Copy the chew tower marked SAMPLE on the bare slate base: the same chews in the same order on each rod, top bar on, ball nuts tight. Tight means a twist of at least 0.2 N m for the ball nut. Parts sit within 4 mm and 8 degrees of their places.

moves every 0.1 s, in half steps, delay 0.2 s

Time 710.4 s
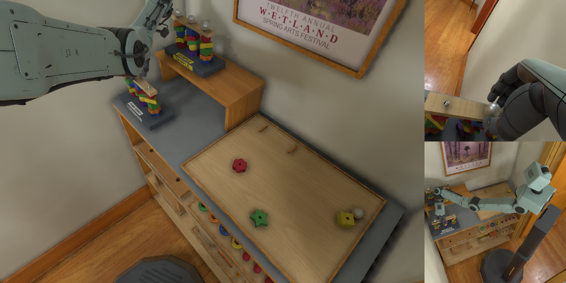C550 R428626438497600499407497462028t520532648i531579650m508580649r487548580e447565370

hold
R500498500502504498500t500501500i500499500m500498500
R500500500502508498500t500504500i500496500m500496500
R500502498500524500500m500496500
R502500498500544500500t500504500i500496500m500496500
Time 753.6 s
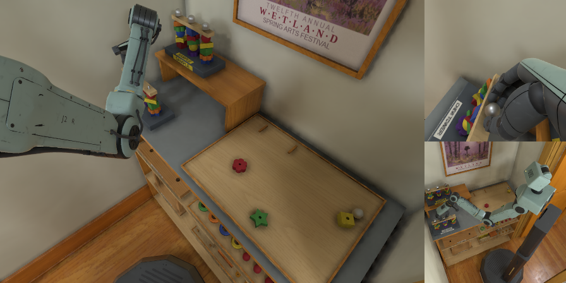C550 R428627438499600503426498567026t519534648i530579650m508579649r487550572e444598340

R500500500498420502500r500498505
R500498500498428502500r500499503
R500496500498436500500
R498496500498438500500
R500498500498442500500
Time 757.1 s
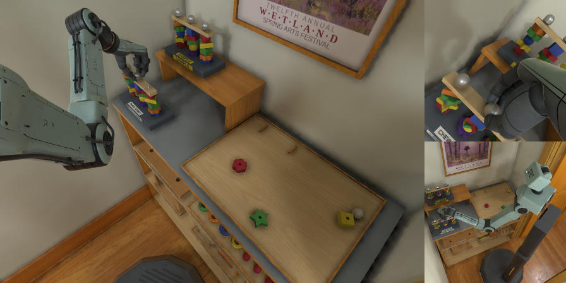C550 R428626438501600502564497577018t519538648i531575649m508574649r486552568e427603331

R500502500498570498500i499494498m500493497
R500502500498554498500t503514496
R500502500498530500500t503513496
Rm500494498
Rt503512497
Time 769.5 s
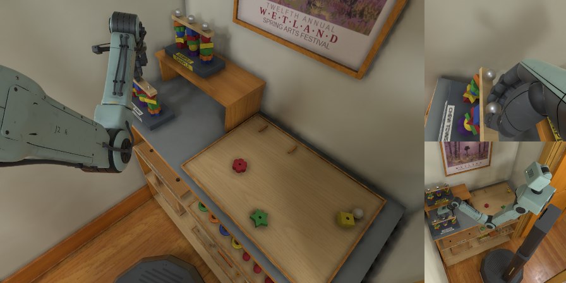C550 R428627437499600502476498597016t519540648i530576650m508575649r487549575e438605329

R498500500500554498500
R500500500500558500500t507530488i497486495m498484492r500501497
R500500500500558500500
R500500500500558498500t511530489m498482492r500501497
R502498500500554498500t514529489
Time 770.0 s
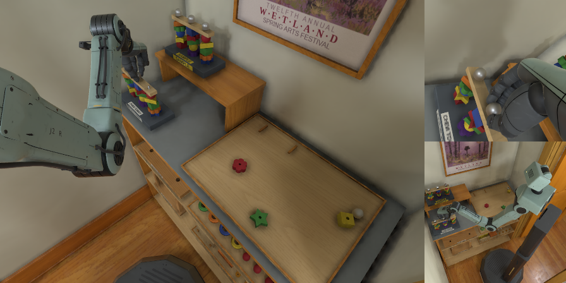C550 R428627438500600502520498598016t513540647i531573649m508576650r487550570e432605327

R500498502500544498500
R502496500500530498500t516529489m500484493r500501499
R502496500500516500500
hold
Rt516530488
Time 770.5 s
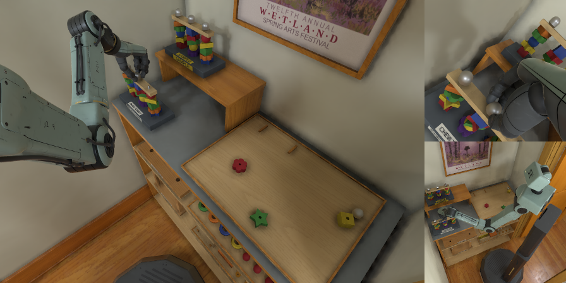C550 R428628438502600502555497583014t513541647i531573649m507574650r487551568e428604330

hold
R502496500500496500500t510518494i498492497m500490496
R502494500500482500500t501503499i500499499m500498499
R502494500500466500500t499500500i500501500m500501500
R502494500502448500500t499500500
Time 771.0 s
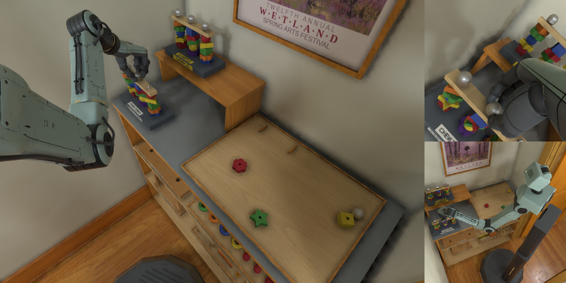C550 R428628438501600502554498584015t514540647i532574649m507574650r487552567e428604330

R500494500502436500500t499500500i499500500m500501500
R500500498500438500500i499500500m500501500
R502504498500450502500t500498499i500503500m500504500
R500504500500470502500t503495500i500505500m500506500r500498505
Rt506494500i500506500m501504500r500497508
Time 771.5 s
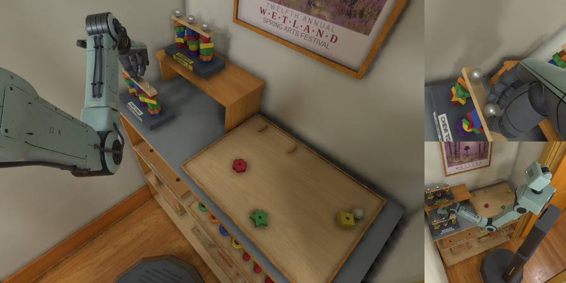C550 R428627438501600503507497600021t513537648i531576650m507577650r487552567e435605327

Rt505496501i499503500m501501500r500498509
R500500498t503499501i499500500r500499507
hold
Rr500500502
Rt501503500i500498500m500497500r500500502
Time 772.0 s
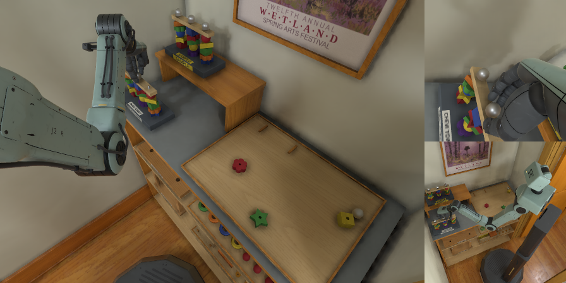C550 R428627438500600503498497600031t518531648i531582650m508581650r487549577e435605328

Rt501507500i500495500m500493500r500500501
Rt501506500i500492500
Rt500505500i500491500m500495500
Rt500504499i500499500m500497499
Rt501516495i499495498m499492496r500500498
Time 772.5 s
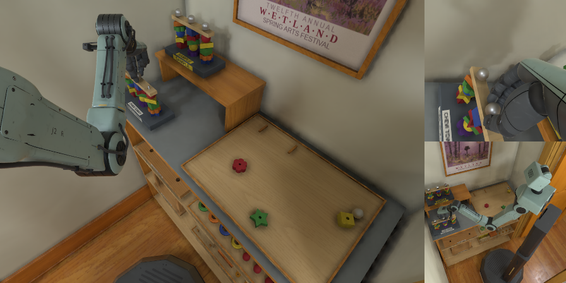C550 R428627438500600503498497600020t519536649i531575651m508575651r487549580e435605328

Rt503528489i498489495m499487493r500500496
Rm499487494
R500498500500504500500t503527490i498487496m500486494r500500496
R500498500500514500500t504529488i498486495m499485493r500500497
R500498500500526500500r500500497
R500498500500540500500i497486495r500501497
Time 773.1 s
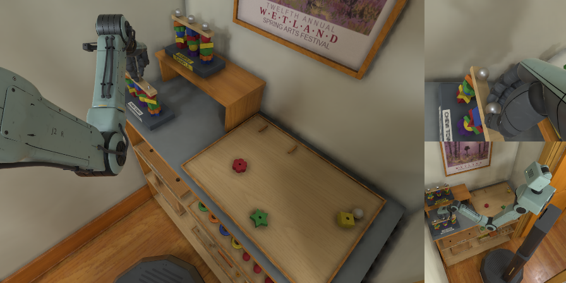C550 R428627438500600502501498600017t519539648i531575649m508575650r487549575e435605327

R500498500500550500500r500501497
R500498502500554498500
R500498500500554498500t510529489m500483493r500501497
R500498500500552498500
R500496502500548500500
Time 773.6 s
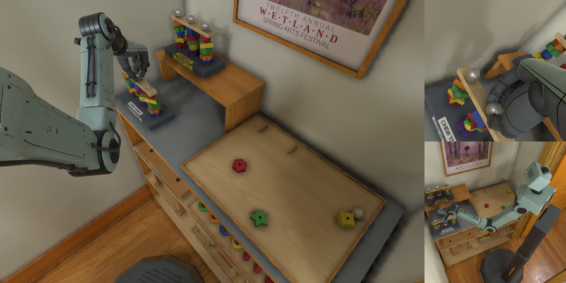C550 R428628438501600502537498593015t514540647i531574649m507575650r487550571e431605328

R500496502500540500500t513528489r500501498
R500496500500526498500
R502496500500512498500
R502496500500504500500
Rt515529489
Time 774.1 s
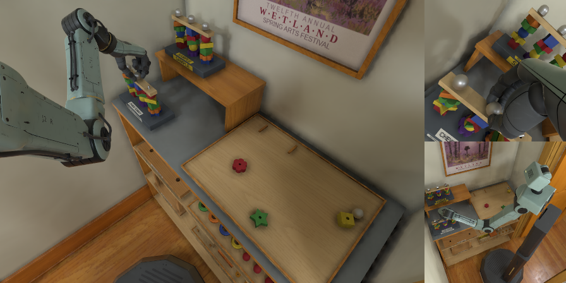C550 R428628438502600502569497572014t513541647i531574649m508574650r487551567e425602333

hold
R502496500500496500500t509516495i498493497m500491496
R502494500500482500500t500502500i500499500m500499500
R502492500500464500500t499500500i500501500m500501500
R502494500500444500500t499500500m500501500
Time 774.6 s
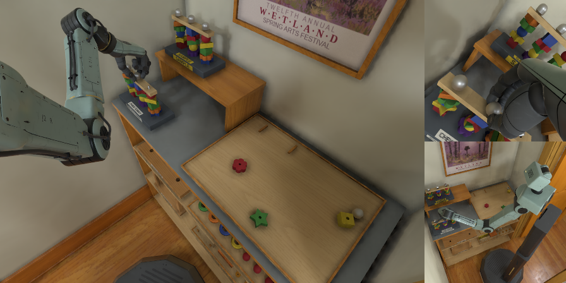C550 R428628438502600502569498572015t514540647i531574649m508574649r487551567e425602333

R502496498502430502500t499501499i500500499m500501500
R502500498502428502500t500501499i500501500m500501500
R502502498500428500500t500498499i500504500m500504500
R500504498500434500500
R500504500500442502500
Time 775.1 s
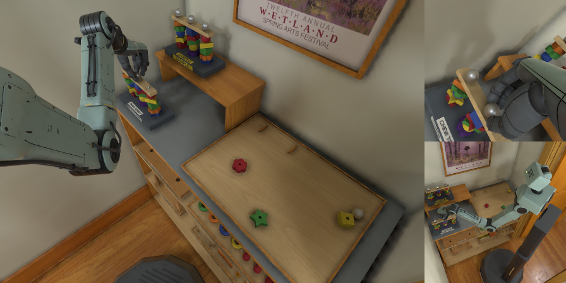C550 R428626438501600503523497597021t514537648i532576649m507576650r487551567e432605328

R500504498500460502500t501497500r500499504
R500502498500482502500t503498501i499499500r500498506
Rt503498501r500499506
Rt503499501i500500501r500499506
Rt503499501i500501501m501500500r500499506
